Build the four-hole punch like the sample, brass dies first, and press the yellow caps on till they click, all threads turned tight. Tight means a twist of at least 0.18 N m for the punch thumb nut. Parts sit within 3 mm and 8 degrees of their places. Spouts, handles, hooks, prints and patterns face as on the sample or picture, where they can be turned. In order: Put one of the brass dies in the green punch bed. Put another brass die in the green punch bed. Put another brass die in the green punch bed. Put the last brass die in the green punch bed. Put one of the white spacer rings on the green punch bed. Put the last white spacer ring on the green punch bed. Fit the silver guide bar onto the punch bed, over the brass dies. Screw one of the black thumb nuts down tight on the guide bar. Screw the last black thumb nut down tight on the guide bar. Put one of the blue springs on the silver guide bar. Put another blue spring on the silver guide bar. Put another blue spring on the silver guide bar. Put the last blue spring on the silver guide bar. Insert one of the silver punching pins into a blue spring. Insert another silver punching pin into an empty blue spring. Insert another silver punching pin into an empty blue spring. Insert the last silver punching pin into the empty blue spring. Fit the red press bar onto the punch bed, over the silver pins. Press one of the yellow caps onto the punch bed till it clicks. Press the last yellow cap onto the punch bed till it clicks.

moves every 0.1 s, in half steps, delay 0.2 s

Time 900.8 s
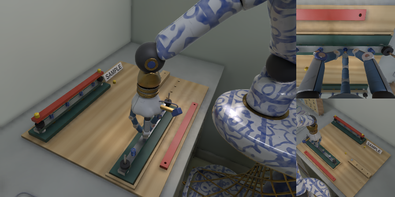C538 R502627364500600501417500444011t500486646i511506646m488506646e567514371

Rt500506497i493496496m508495495
Rt500500499i499500500m501500500
Rt500499500i501500500m499500500
Rt500499500i501501500m499501500
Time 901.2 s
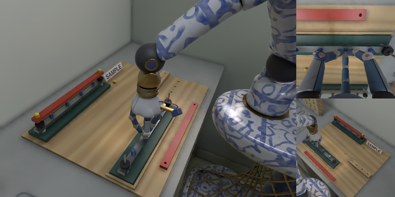C538 R502627364500600501417500444013t500485646i512507646m487507646e567514371

Rt500498500i501501499m499501499
Rt500497500i502501500m498501500
Rt500497500i503502500m497502500
Ri504502500m497502500
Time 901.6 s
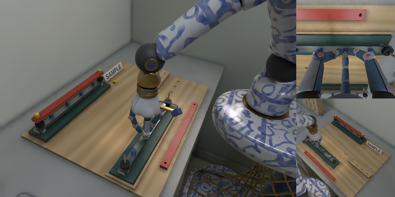C538 R502627364500600501417500444017t500482646i514508646m485508646e567514371

Ri503502500
hold
Rt500499500m499501500
hold
R501488503i501500500
